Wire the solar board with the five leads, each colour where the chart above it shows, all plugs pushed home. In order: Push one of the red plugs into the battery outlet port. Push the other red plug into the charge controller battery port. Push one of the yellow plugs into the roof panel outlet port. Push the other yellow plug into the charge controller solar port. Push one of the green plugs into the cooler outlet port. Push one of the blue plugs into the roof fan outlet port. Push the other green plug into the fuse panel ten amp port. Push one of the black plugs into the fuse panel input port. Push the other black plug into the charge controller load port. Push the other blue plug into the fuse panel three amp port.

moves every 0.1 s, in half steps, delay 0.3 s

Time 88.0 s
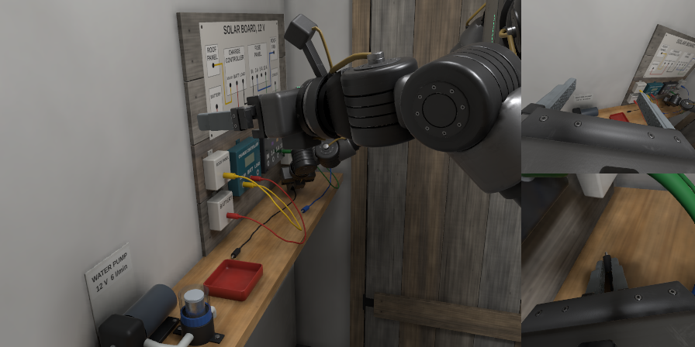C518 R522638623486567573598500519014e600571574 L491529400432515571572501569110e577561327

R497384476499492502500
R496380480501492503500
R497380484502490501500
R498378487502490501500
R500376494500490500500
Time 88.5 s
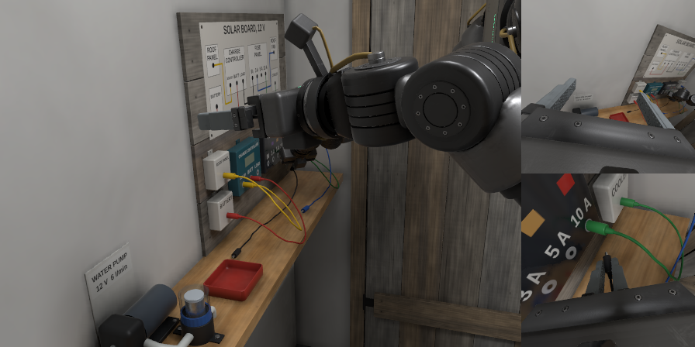C518 R521615616481567572597501525014e608568582 L491529400432515571572501569110e577561327

R501376496502490501500
R505378504502488501500
R507378511502488501500e497492508
R509380518501488503500
R510382520501486503500
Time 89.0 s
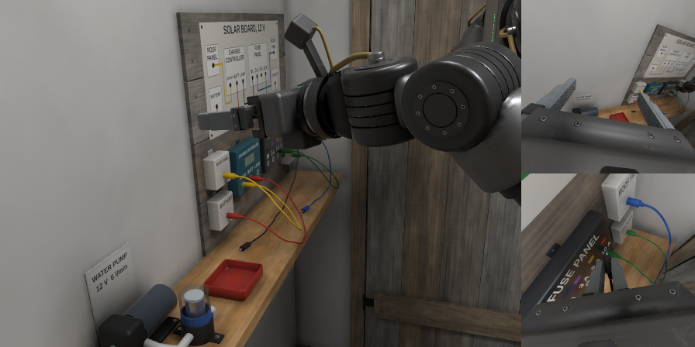C518 R521586614474566571594501533014e611566587 L491529400432515571572501569110e577561327

R513380525502484501500 L500498500
R515382526502482501500
R515386526504480501500
R514392521503474503500
R511418510502472501500
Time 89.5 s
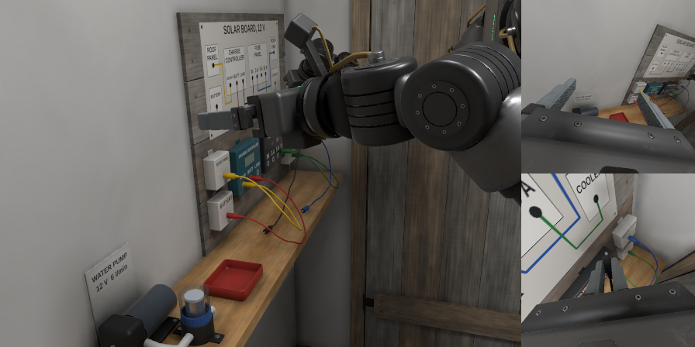C518 R524557618465565567589502545014e608565586 L491529400432515571572501569110e577561327

R503458491502472501500
R494506466504472501500e487532451
R483550444504470501500
R479580430502472501500
R476594427500476500500e520568414
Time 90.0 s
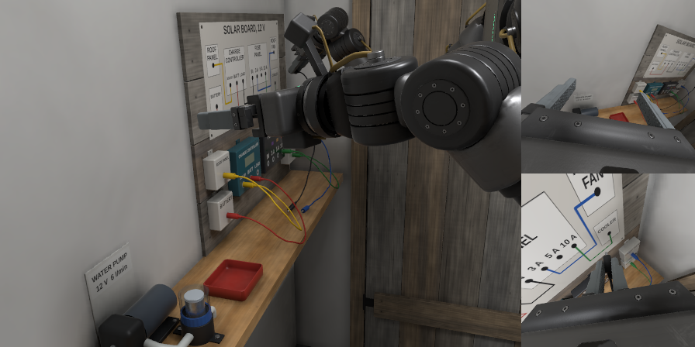C518 R526538620450564558577502564014e598566578 L491529400432515571572501569110e577561327

R476598431500480500500e524562415
R477604436500482500500e529556419
R480608441501482498500
R480608447499482497500
R481612456498482499500e556532483
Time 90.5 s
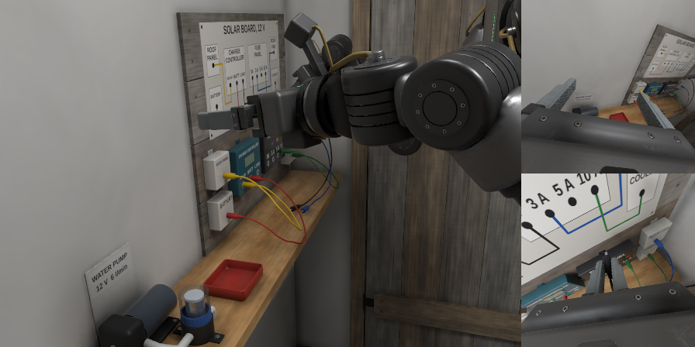C518 R521558604439563548562502578014e601580560 L491529400432515571572501569110e577561327

R483614463498482499500
R484618472499482497500e563516519
R481618481497480497500e553506524
R480606489497482497500e534502520
R480584496496482499500
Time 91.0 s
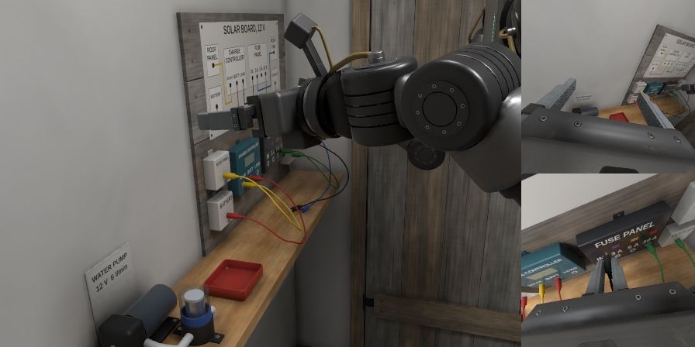C518 R516585593433564538550501586014e614589553 L491529400432515571572501569110e577561327

R482554498496486499500
R485526499
R492510499499496497500
R497502501
hold
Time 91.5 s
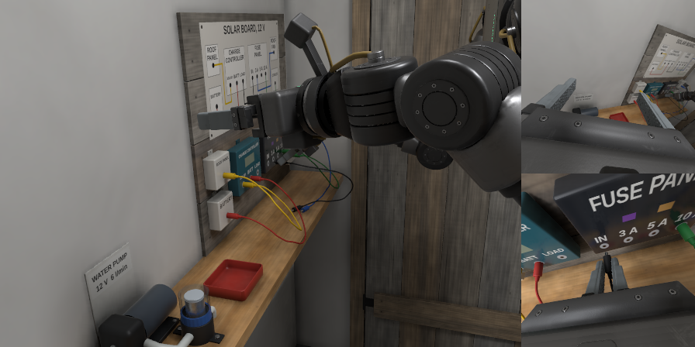C518 R511606591430566527538503592014e621590557 L491529400432515571572501569110e577561327

hold
hold
hold
R495500503
R488500504500498500500
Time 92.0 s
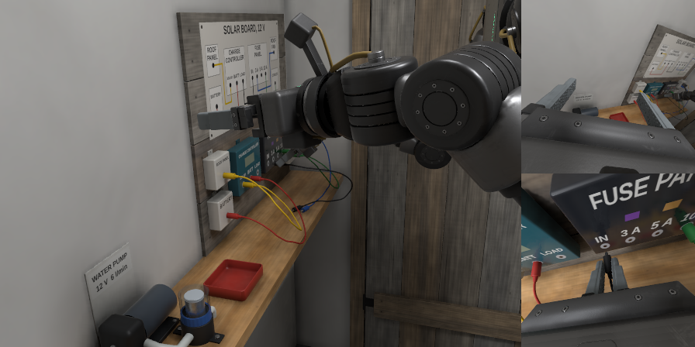C518 R511607591431567526537502593014e620590557 L491529400432515571572501569110e577561327

R483500507
R482500509
R482500509
R480500508
R475500511
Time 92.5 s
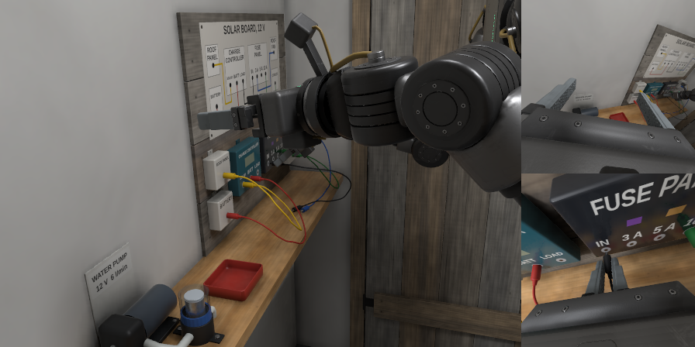C518 R508607592430567525536502593014e618589558 L491529400432515571572501569110e577561327

R471500511
R473500512
R482500509
R489500507
R497500503e510506495
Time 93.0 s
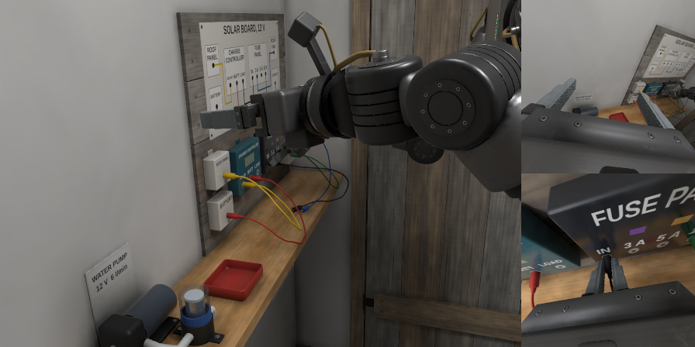C518 R505607593431568525536502593014e614587559 L492529399432514572572501569110e577561327

R502500501e513508492
R504500499
hold
hold
R500500500500500500518
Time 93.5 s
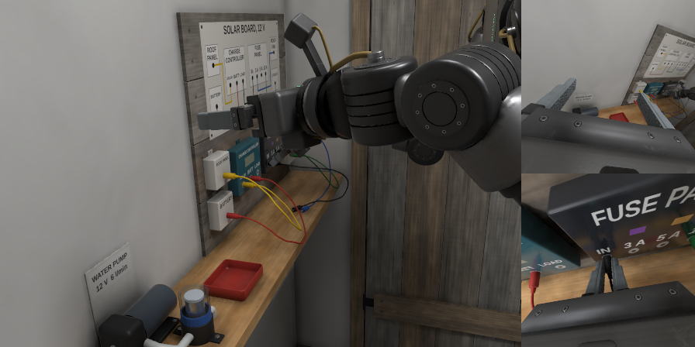C518 R505607593431567525536502593014e615587559 L491529400432515571572501569110e577561327

R497500501
hold
hold
R500500500
R504496499
R516482495
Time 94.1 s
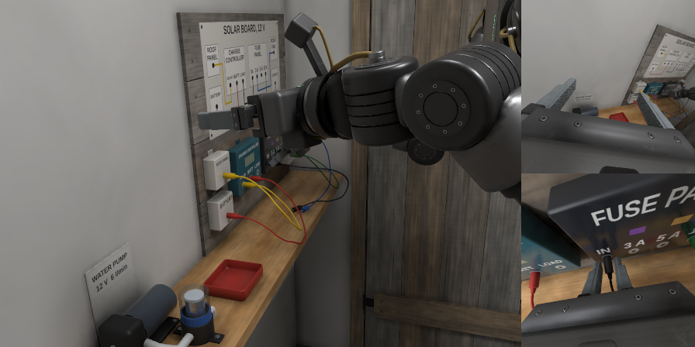C518 R505607593430567525536502593029e615587559 L491529399432515571572501569110e577561327

R529468489
R536458480502496501500
R540458473504492501500e508516469
R547472461506486502500e514520458
R553492448506480500503e523522455
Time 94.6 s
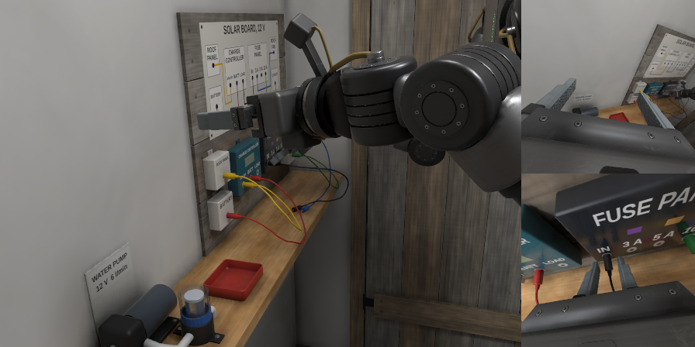C518 R508604592430567525536502593032e616588558 L491529400432515571572501569110e577561327

R558518439507474498500e535522463
R561540436506470494500e545520471
R559564437503470491500e551518479
R550576443500472487503e548514488
R537588458496476486500e539510496
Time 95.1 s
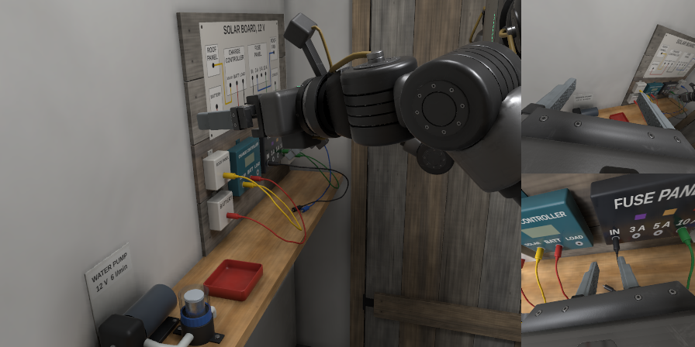C518 R519599582427565520524498597035e621593549 L491529399432515571572501569110e577561327

R524592472494478485500e527504502
R509586490494482487500e514498509
R499574502495488490500e502496513
R493554508496494492500e496496513
R493538508499496496500e492498510
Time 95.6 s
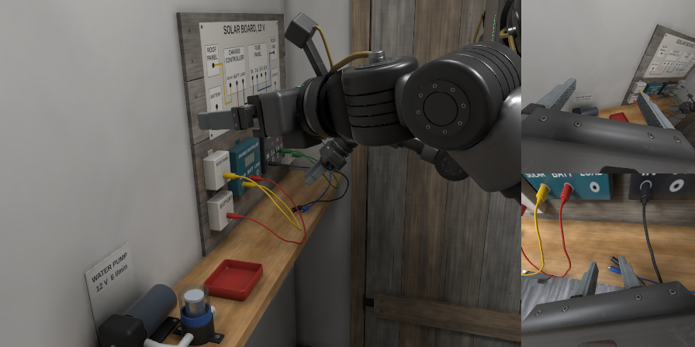C518 R530617570431572504502497600038e632596546 L491529399432515571572501569110e577561327

R496518507
R499508504
R500500500500500500500
hold
R500500500
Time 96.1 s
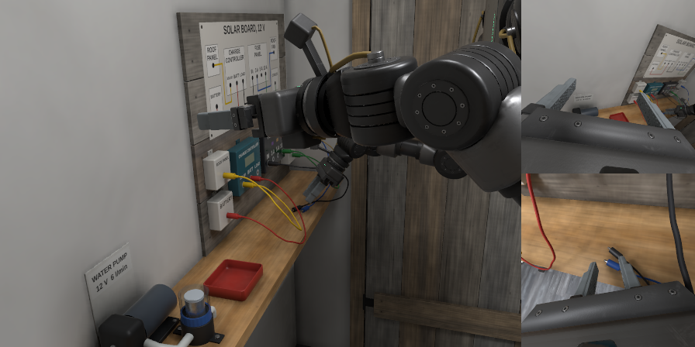C518 R529630571435576497496500600038e632595549 L491529400432515571572501569110e577561327

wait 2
R491506508500502500506e499494516
R480512515e498488531
R472518520499504502500e493484540
R468520519499504502500e492484537
R470526515499504502500e491486535
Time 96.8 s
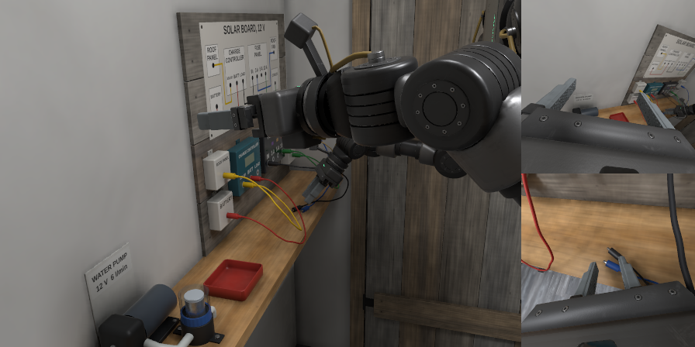C518 R528631572435576498496500600040e631595550 L491529399432515571572501569110e577561327

R473528510e490486530
R482526504e492490523
R489520503e496492518
R494514500e498494514
R496510501e500494513
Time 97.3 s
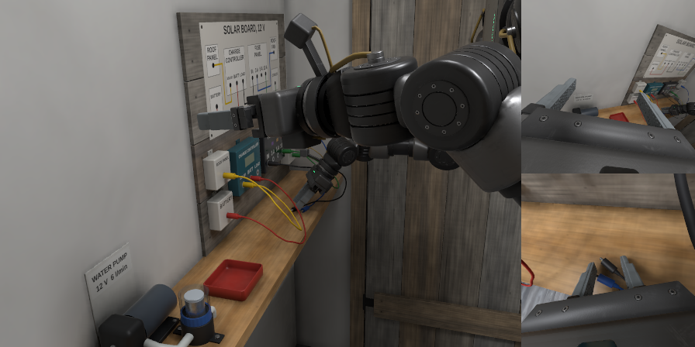C518 R521637575435576499499500600044e629592558 L491529400432515571572501569110e577561327

Re501496509
hold
hold
hold
hold
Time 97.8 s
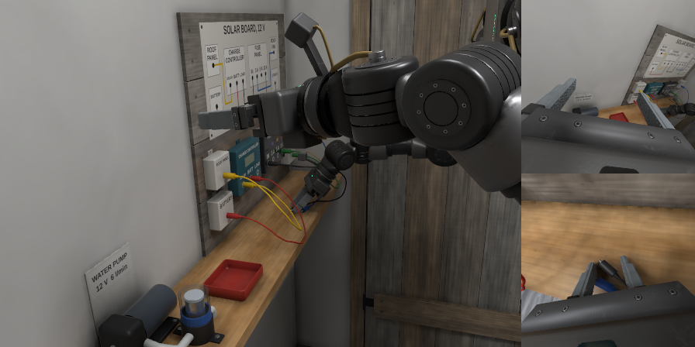C518 R520639576434575499499500600044e629590562 L491529399432515571572501569110e577561327

R500504500500500500460
R500504500500500500460
R500504500500500500460
R500504500500500500465
hold
hold
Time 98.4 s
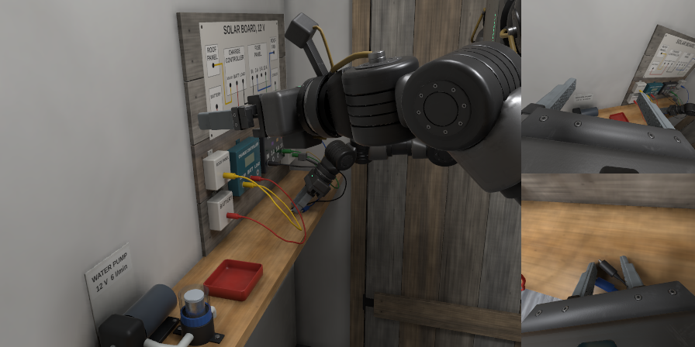C518 R520639576434575499499500600035e629590562 L491529399432515571572501569110e577561327

hold
hold
hold
hold
hold
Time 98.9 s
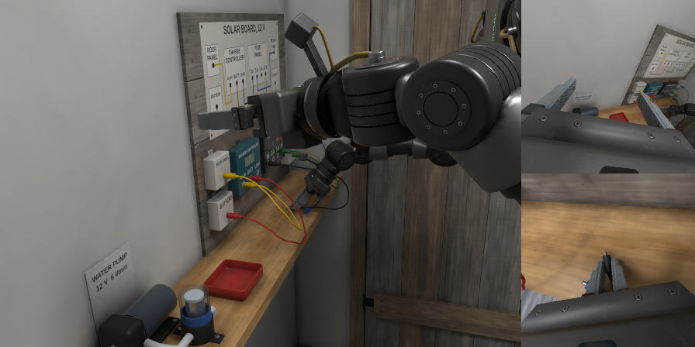C518 R520639576434575499499500600014e629590562 L491529399432515571572501569110e577561327

R500502500
R503490499501502498500
R508474496501504498500
R509450490500508500500
R509432486502514501500
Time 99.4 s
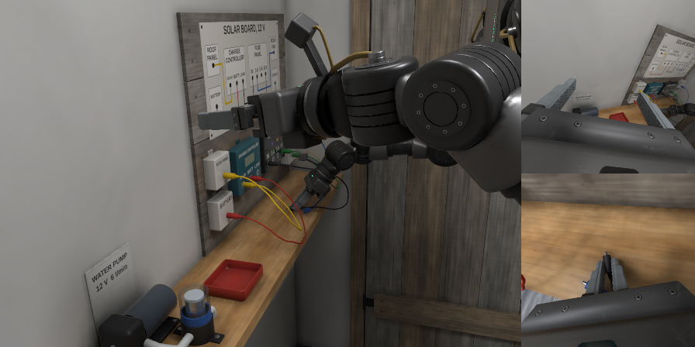C518 R520639576434575499499500600014e629590562 L491529399432515571572501569110e577561327

R499420479502520501500e496510475
R483412473504526499500e476510465
R467414472502530501500
R454418474500532500500
R443432481498530499500
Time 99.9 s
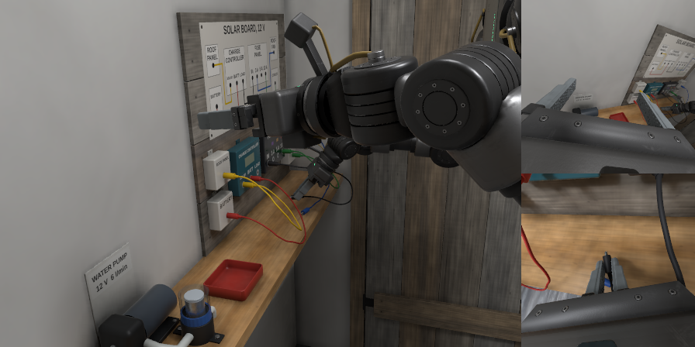C518 R521627573434575506507499600014e631591560 L491529400432515571572501569110e577561327

R439444488498524499500
R444466498498518499500
R452482505
R466496508500506500500
R479498508
